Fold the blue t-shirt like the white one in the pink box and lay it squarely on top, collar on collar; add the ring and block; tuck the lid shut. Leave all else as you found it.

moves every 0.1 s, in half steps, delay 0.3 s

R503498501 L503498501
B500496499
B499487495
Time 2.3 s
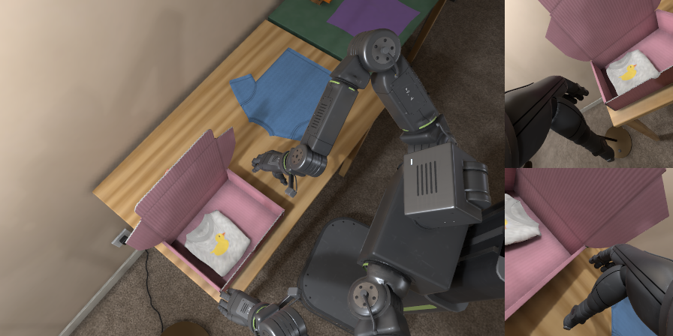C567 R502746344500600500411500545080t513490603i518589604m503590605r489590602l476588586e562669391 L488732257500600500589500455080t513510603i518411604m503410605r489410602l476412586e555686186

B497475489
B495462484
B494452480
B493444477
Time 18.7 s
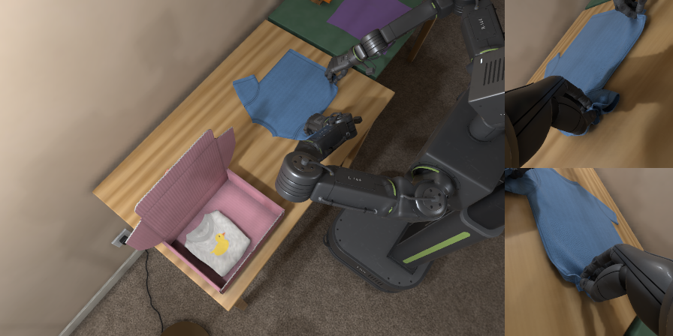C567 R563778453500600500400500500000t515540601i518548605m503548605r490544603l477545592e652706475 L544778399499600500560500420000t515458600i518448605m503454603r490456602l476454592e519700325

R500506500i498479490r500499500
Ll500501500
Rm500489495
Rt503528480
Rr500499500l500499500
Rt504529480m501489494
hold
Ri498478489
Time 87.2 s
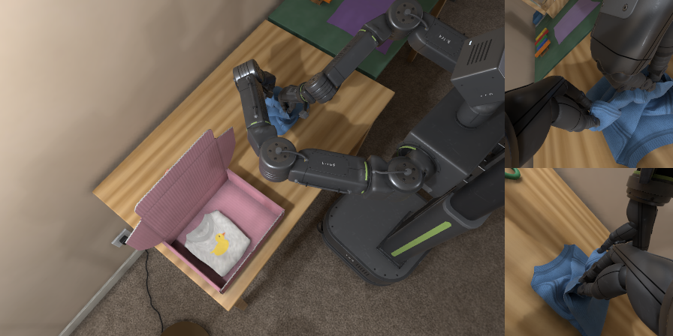C567 R516764410501600500417500555000t512531606i518543606m504545606r489538602l477540592e595701443 L499764425494599491444489418002t512469606i517453606m503455607r489461602l477460592e508714341

R490524485499508503500e486542485 L490524485
R494522487501506502500e488536486 L492522488502500499500
R495518489500506500500e491532487 L496518491
R497512495e492520488 L497510495
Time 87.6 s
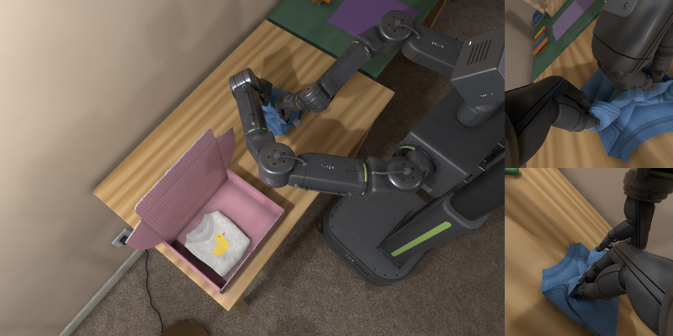C567 R514769408500600500420500560000t512531606i518543606m504545606r489538602l477540592e592709441 L497769423495600492444491418002t512469606i517453606m503455607r489461602l477460592e507716339

Re498512496
L502498499
hold
hold
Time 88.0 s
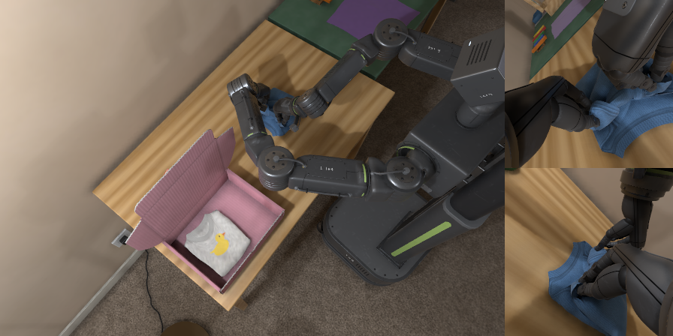C567 R513771406500600500421500562000t512531606i518543606m504545606r489538602l477540592e590713439 L496771421495600492444491418002t512469606i517453606m503455607r489461602l477460592e507718338

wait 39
R504498498t502517494 L501498497
R502498495500498500500t501513496i499494498m500498499r500502500l500502500 L500498496497500504500t501488496i500506498m500504498r500498501l500497500
R501500493t501502498i500503499m500503499r499510501l499510500 L497498495496500504500t501498498i500500499m500498498r500491501l500491500
R501500493500498500500t500503499i500502500m499500500r500506500l500507500 L496498493494500505500t501498499i500502499m500500498r500493500l500494500
R501500493500498500500t501496499i500509500m500505500r500507500l500511500 L496500493492500506500t501504499i500496499m500495499r500491500l500491500
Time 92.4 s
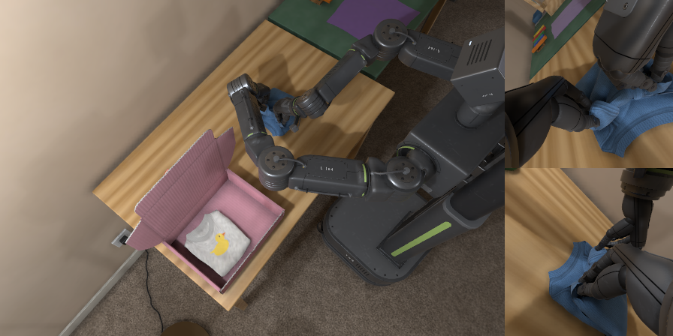C567 R513771406500600500421500562000t512531606i518543606m504545606r489538602l477540592e590713439 L496771421495600492444491418002t512469606i518453606m503454607r489461602l477460592e507718338

R500500491500496500500t501499499i500504499m500502500l501503500 L496500491492500506500t500501499i500499499m500498499r500496500l500496500
R501500488500496500500t501493499i500508499m500508500r500508500l500506500 L495498489490500507500t500506498i500493499m500493499r500492500l501494500
R501500488500496500500t500498500i500501500m500502500r500503500l500501500e498514496 L494498487490500507500t500502500i500497500m500498500r500497500l500497500
R501500488500494500500t500494500i500505500m500506500r500507500l500507500e499516498 L494498487490500507500t500506500i500493500m500494500r500493500l500492500
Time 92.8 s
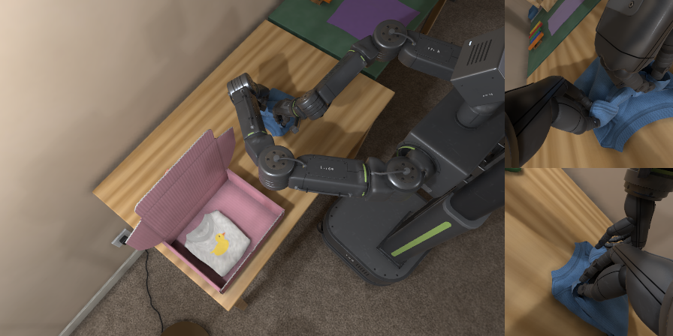C567 R513772405500600500420500560005t513530605i518549606m503548605r489547602l476550592e590713438 L494771420492599488444486418008t513471605i518451605m503451605r489452602l477451592e507717338

R499500489500494500500t500497500i500502500m500503500r500504500l501504500 L494498487490500507500i500496501
R499500489501494502500t500492500i500508500m500508500r500509500l501508500 L494498487490500507500t500507500i500493500m500493500r500492500l500492500
R501500488501494502500t500493500l500506500 L494498487490500507500
R501500488500494500500 L494498487488500508500i500497500
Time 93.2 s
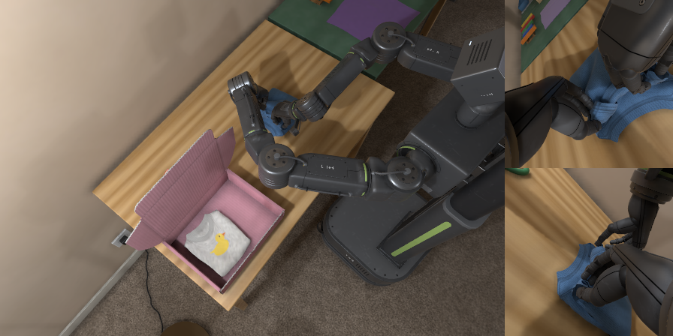C567 R512772402501600500418501557017t513525604i518554605m503555605r489554602l477556592e589715437 L492771417487597482445478419020t512477604i518444605m503444605r489444602l477443592e507715339

R501500488498494501500 L494498487488500508500
R499500489498494501500 L494496487490500507500
R499500489500494500500 L494496487492500506500e501490506
R499498489500494500500 L496498487492500506500e501488506
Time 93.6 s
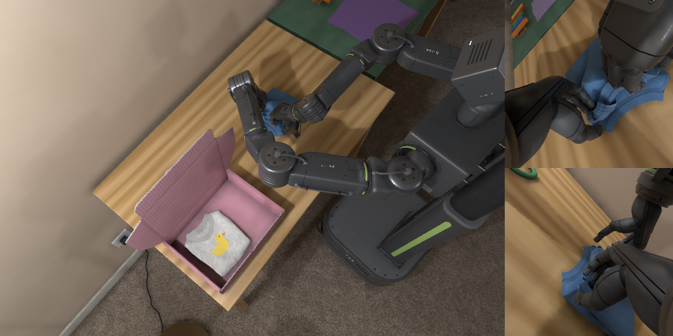C567 R512772401500600500416500555029t513519604i518560605m503560605r489561602l477562592e589715437 L491771415484596476446471421029t512481604i518439605m503440605r489439602l477438592e508714339

R500498491 L496498488492500506500
R499498494500496500500 L497496490493500504500
R500498496 L498496492495500503500
hold
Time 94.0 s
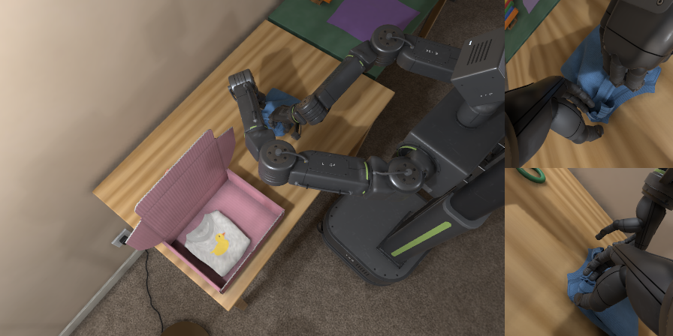C567 R511772399500600500414500552030t513518604i518561605m503561605r489561602l477562592e589716436 L489771413480594471447465423029t512482604i518439605m503439605r489439602l477438592e508712340

L501498497
hold
hold
hold
